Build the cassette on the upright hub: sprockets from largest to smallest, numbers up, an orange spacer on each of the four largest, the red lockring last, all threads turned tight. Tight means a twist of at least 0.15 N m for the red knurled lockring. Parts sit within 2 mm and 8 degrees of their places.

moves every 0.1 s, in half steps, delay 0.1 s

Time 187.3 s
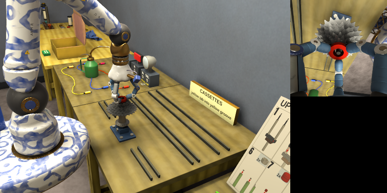C527 R478611456500600500401500483035t500474632i522512632m478513632e426501415

R500500500500610500500
R500500500498612500500
R502500500498612502500
R502500500500612502500
R500500500500612500500
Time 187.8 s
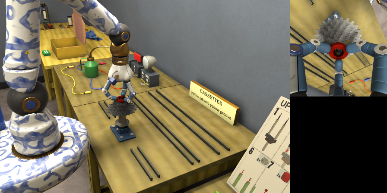C527 R478611456500600500432500573035t500474632i522512632m478513632e426501415

R500500500498612500500m503497499
R500500500498612500500
R500500500500614500500
R500500498500612500500
R500502498500610500500m503498498
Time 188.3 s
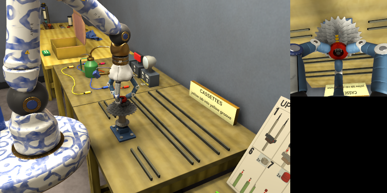C527 R479611456500600500526500596034t500474632i522512632m478512632e426501415

R500502500500612500500
R500500500500612500500
R500500500500612502500
R500500500500612502500
R500500500498612500500
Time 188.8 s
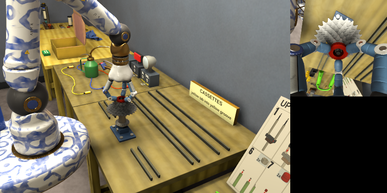C527 R479611456500600500596500529034t500474632i521512632m478512632e426501416

R500500500498612500500
R500500500500612500500
R498502500500612500500
R498502500500612500500
R500500500498612500500
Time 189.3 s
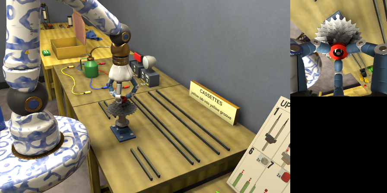C527 R479611456499600500576501435034t500474632i521512632m478512632e426501416

R500500500498612500500
R500502500500612500500
R500502500500614500500
R500500500498612500500
R500500502498604500500
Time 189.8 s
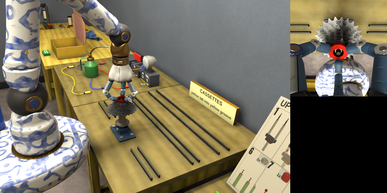C527 R479611456500600501485501401034t500474632i521512632m478512632e426501416

R500500502500566500500
R500500500500528500500i497497498
hold
Ri496497498m504497498
hold
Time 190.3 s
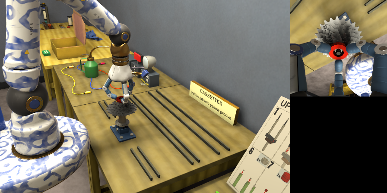C527 R479611456500600500439500421034t500474632i521512632m478513632e426501416

Rt500501500i499499500m501499500
Rt500499500i501500500m499500500
Rt500498500i501501500m499501500
Rt500497500i502501500m498501500
Rt500497500i503502500m497502500
hold
Ri503501500
R500500500500492500500t500499500i502501500m499501500
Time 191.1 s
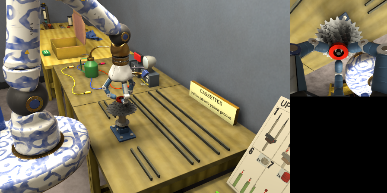C527 R479611456500600500439500421042t500471632i525514632m475514632e426501416

R500500500500454500500
R500500500502414500500t500499501m499500501
R500500500502394500500
R500500500500390500500
R500500500500388500500
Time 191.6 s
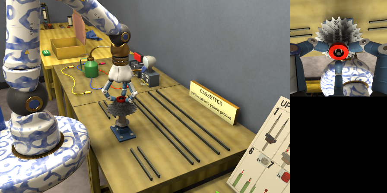C527 R479612456500600500495500400045t500469633i526515632m474515633e426501416

R500500500500388500500
R500500500502388500500
R500500500502386500500
R500500500500388500500
R500498500500388500500
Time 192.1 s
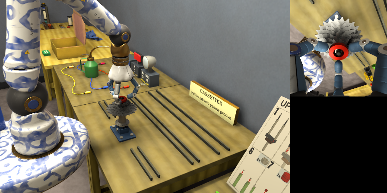C527 R479612456500600500582501443045t500469633i526515632m474515633e426501416

R500498500502388500500
R500500500502388500500
R500500500500388500500
R500500500500388500500
R500500500500388500500
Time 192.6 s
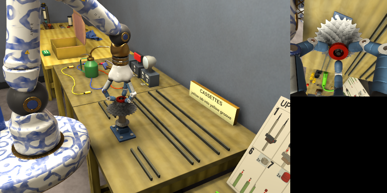C527 R479611456500600500592500539045t500469633i526515632m474515633e426501416

R500500498500388500500
R500500500500388500500
R500500500502388500500
R500500500502388500500
R500498500500388500500
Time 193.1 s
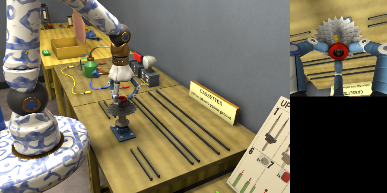C527 R479612456499600500515500599045t500469633i526515632m474515633e427501415

R500498500500388500500
R500500500500388500500
R500500500502388500500
R500500500502388500500
R500500500500388498500
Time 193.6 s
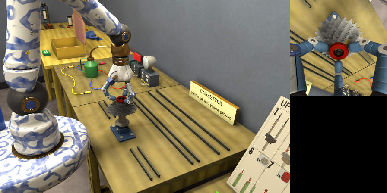C527 R479611456499600500425499566045t500469633i526515632m474515633e427501415

R500500500500388498500
R500500500500388500500
R500500500500396500500
R500500500500432500500
hold
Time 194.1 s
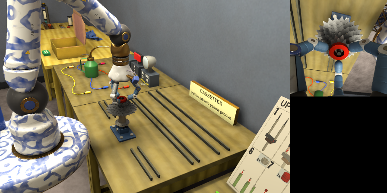C527 R479612456500600500403500476045t500469633i526515632m474515633e427501415

hold
Rt500501500i498499501m503499500
Rt500503500i496498501m505498500
Rt500504500m505497500
Rt500506500i495497500m505497500
Rt500505500i500500499m500500499
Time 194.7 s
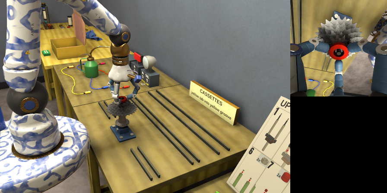C527 R478612456500600500404500472039t500472633i524514633m477513633e427501415

Rt500500499i498499499m502499499
Rt500502497i493496496m507496496
Rt500506496i489493494m511493494
R500500500500506500500t500508496i487493492m513492492
R500500500500544500500t500506497i490495494m510494494
R500500500500586500500t500507497i489494494m511494494
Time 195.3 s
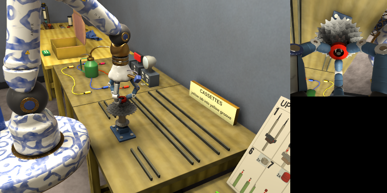C527 R478612456500600500404500473035t500474632i522513632m479512632e427501415

R500500500500608500500
R500500500500612500500t500508496i488494493m512493493
R500500500500612500500
R500500500500612502500
R500500500500612502500
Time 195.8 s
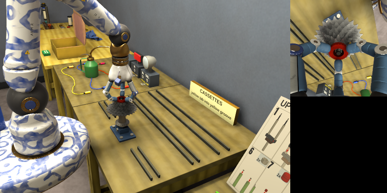C527 R478612456500600500419500558035t500474632i522513632m478512632e427501415

R500500500500612500500
R500500500498612500500
R500500500500612502500
R500500500500612502500
R500500500500612500500
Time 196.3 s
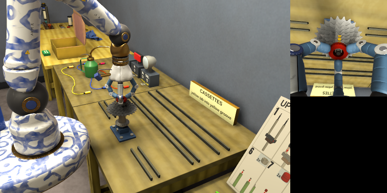C527 R479612456500600500506500600035t500474632i522513632m478512632e427501415

R500500500498612500500
R500500500500612500500i489493494m513494493
R500500500500612500500
R500500500500612500500
R500500500500612500500
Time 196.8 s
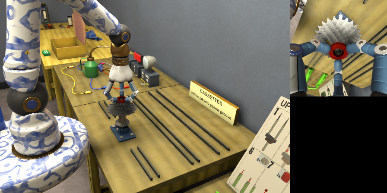C527 R479612456500600500588500548035t500474632i522513632m478512633e426501416

R500500500500612500500
R500500500500614500500
R500500500500612502500
R500500500500612502500
R500500502498612500500
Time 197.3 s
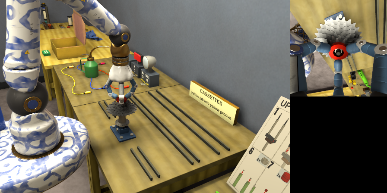C527 R479612456500600501587501451035t500474632i522513632m478512633e426501416

R500500502498612500500
R500500502500612500500
R500500500500612500500
R500500500498612500500
R500500502498612500500
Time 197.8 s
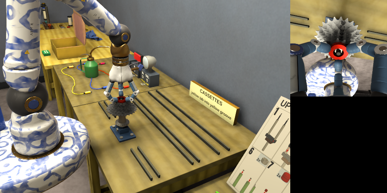C527 R479612456500600500505500400035t500474632i522513632m478512633e426501416

R500500500500604500500
R502500500500566500500
R500502500500528502500i486498493m510488492
hold
R500502500i485500494m509486492
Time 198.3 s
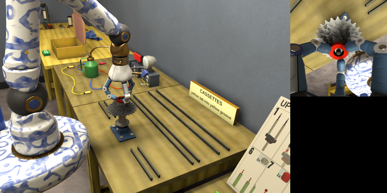C527 R479611456500600500440500420034t500475631i524508632m481517633e426501416

R500502500500502500500t500509496i483500493m510485491
R500502500500508500500t500510495i482499491m511484489
R500502500500514500500i482499491m512483489
R500502500500516500500i481499491m511483489
R500502500500516500500i481500491m511482489
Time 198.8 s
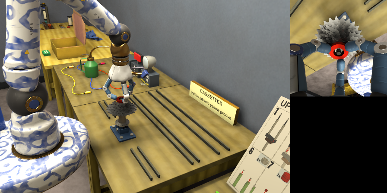C527 R478611456500600500435500424034t500475632i524509632m481516632e426501416

R500502500500512500500
hold
Ri479501490m510482489
hold
Rt500508496i484498493m510488492
Rt500503499i494500498m503495498
Rt500499500i501500500m500501500
Rt500498500i501501500m499501500
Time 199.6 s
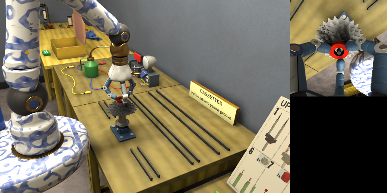C527 R478611456500600500431500427035t500475632i525508633m481516632e426501416

Rt500497500i502501500m498501500
Rt500497500i503502500m497502500
Rt500495501i505504501m493503501
Ri503505501m492501501
Ri501505501
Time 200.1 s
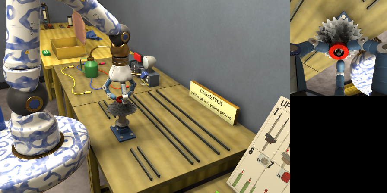C527 R478612456500600500430500428044t500470632i529511633m477518633e426501416

Rm497499500
R500498500i499502500m499499500
R500488500
R500474500m500499500
R500454498
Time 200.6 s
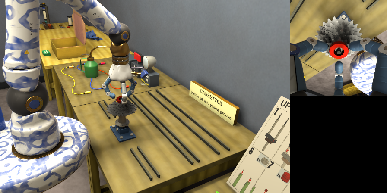C527 R478610456500600500430500428049t500468633i528516633m472517633e426501416

R500440498
R502446500
R500462500
R500482500
R500494500
